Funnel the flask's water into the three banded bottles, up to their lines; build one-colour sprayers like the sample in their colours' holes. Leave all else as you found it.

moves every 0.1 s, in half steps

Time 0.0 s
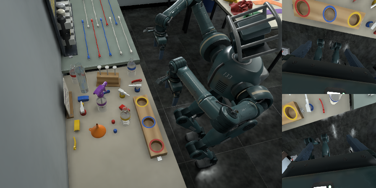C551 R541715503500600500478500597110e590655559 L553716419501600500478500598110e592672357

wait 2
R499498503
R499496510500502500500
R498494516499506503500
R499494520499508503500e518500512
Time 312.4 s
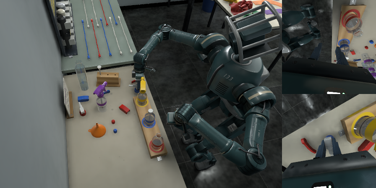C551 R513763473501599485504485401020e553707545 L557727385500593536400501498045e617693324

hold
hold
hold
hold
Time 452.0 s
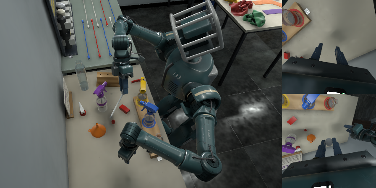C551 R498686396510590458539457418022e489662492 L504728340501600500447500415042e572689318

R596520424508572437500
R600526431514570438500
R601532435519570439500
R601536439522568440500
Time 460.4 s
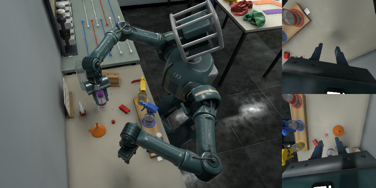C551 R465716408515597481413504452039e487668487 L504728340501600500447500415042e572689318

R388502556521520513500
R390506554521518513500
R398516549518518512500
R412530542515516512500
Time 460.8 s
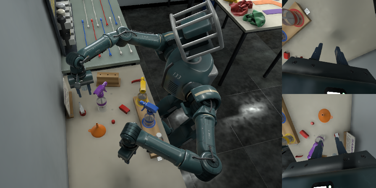C551 R442719419505600493406502465039e487671480 L504728340501600500447500415042e572689318

R431548534514512510500
R449568524510508508500
R467592512506506506500
R483606507505504504500
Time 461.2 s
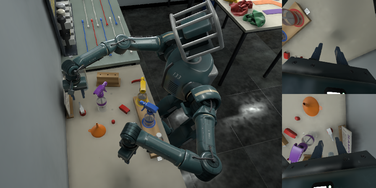C551 R432735423501600499405500470039e486680476 L504728340501600500447500415042e572689318

R494610502
R498598501
R500570500
R502540499
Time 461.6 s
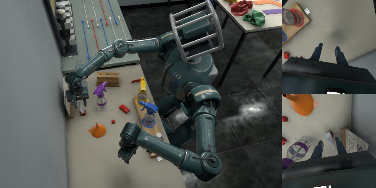C551 R432753423500600500404500471039e483689478 L504728340501600500447500415042e572689318

R502516499
R500504500
hold
hold
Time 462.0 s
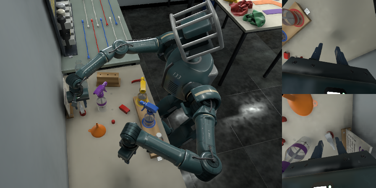C551 R432754423500600500404500471039e483690478 L504728340501600500447500415042e572689318

hold
hold
hold
hold
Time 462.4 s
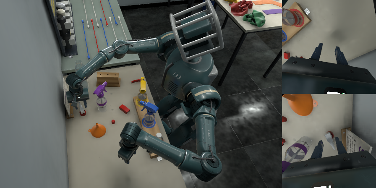C551 R432754423500600500404500471039e483690478 L504728340501600500447500415042e572689318

hold
hold
R499514498500486500500
R498530497500474500500
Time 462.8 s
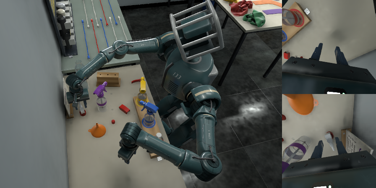C551 R432756423500600500407500464039e483691478 L504728340501600500447500415042e572689318

R501540497500476500500
R499540498501486502500
R500532500
R500522500500498500500
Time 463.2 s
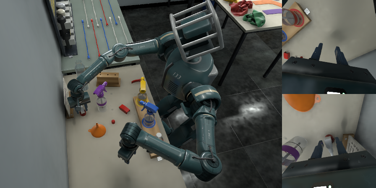C551 R432763423499600500410500456039e483695476 L504728340501600500447500415042e572689318

hold
hold
hold
R500500500
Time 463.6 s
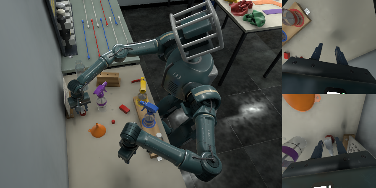C551 R432764423500600500410500456039e483696476 L504728340501600500447500415042e572689318

R500500500500500500460
hold
hold
hold
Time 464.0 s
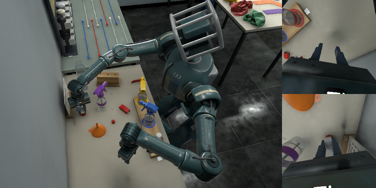C551 R432764423500600500410500456020e483696477 L504728340501600500447500415042e572689318

hold
hold
hold
hold
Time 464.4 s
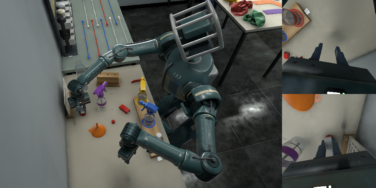C551 R432764423500600500410500456020e483696476 L504728340501600500447500415042e572689318

hold
hold
hold
hold
